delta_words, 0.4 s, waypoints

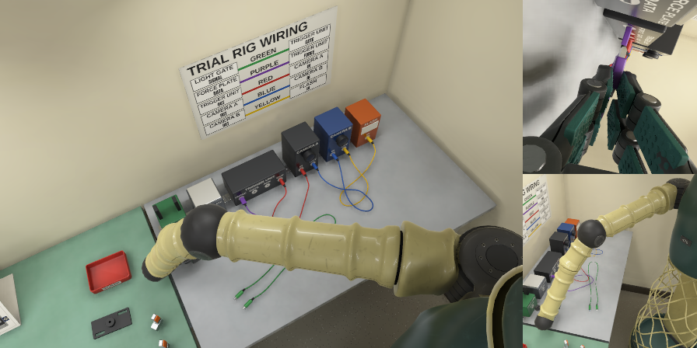R -232 1211 580, 78 20 60, 17 -98 10, 8. Base. Camera 1264, -6 83 55, 100 7 0

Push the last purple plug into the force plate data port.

R left 1 down 2 away 1 tipaway 1 close 8 B500500500
